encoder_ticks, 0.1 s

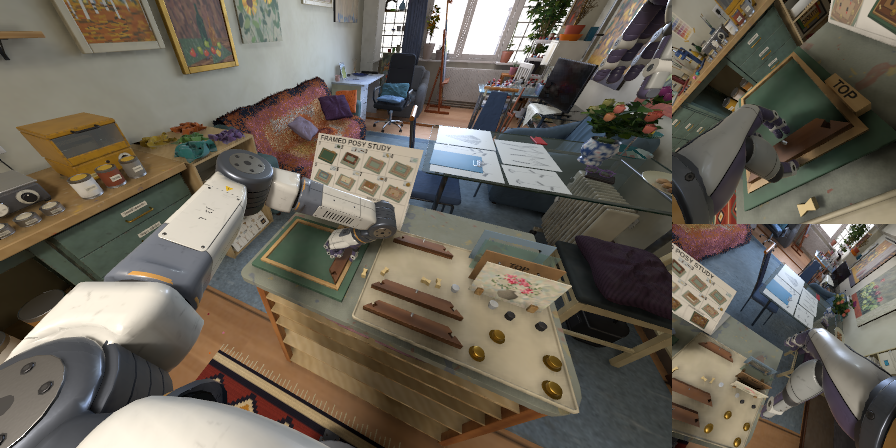R joints 126 30 -81 73 -93 98 -137, 591 -161 543, 0 0 -100, 100 0 0, 96, tips 15 -12 123, 21 106 124, 4 106 125, -13 107 122, -28 104 102. L joints 91 24 -116 85 76 -97 153, 567 215 42, 0 0 -100, 1 -100 0, 44, tips 15 -17 124, 24 -77 125, 7 -77 125, -10 -40 64, -21 -39 59. Torso joints 713. Base. Head 25 41. Camera 126 35 592, 68 32 -66, 42 -91 0
3485,2385,1122,2873,989,3159,485,96,15,-12,123,21,106,124,4,106,125,-13,107,122,-28,104,102,3087,2326,728,3012,2913,939,3786,44,15,-17,124,24,-77,125,7,-77,125,-10,-40,64,-21,-39,59,713,0,0,2048,2330,2517

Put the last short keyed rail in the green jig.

3485,2386,1122,2874,989,3159,486,96,15,-12,123,21,106,124,4,106,125,-13,107,122,-28,104,102,3093,2329,732,3017,2917,933,3784,44,15,-17,124,24,-77,125,7,-77,125,-10,-40,65,-21,-39,59,713,0,0,2048,2330,2517
